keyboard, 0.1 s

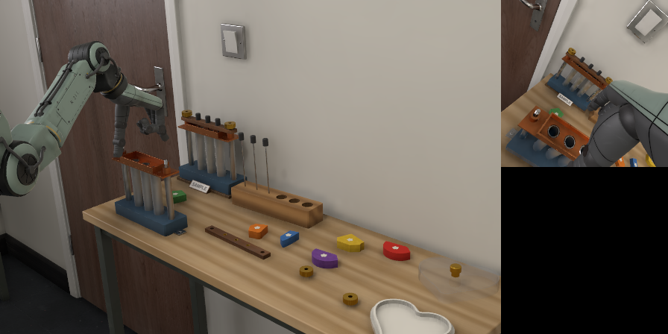R -289 546 1609, 0 100 1, 72 0 70, 82, tips 19 -13 148, 19 125 148, 8 52 90, -13 49 79. Base. Camera 749, -2 36 93, 100 5 0

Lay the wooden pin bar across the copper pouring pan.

> d3 s2 i1 l1 x6 thumb 0 3 1 index 0 -3 0
